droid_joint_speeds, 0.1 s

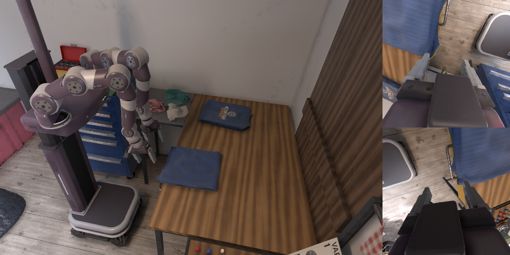R joints -18 60 14 111 5 -23 -75, 418 -80 898, 29 6 -96, 96 -4 28, 80. L joints -18 71 -7 123 5 -24 -75, 416 81 900, 28 -6 -96, -96 -4 -28, 80. Torso joints 873. Base. Camera 793 -916 1865, -13 76 -64, 98 19 3

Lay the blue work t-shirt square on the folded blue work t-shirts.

[-0.18, 0.29, 0.35, -0.01, 0.23, -1.23, 0.07, 0.16, -0.20, 0.35, 0.30, 0.03, 0.23, -1.31, 0.11, 0.16, 0.001, 0.000, 0.000, 0.00]
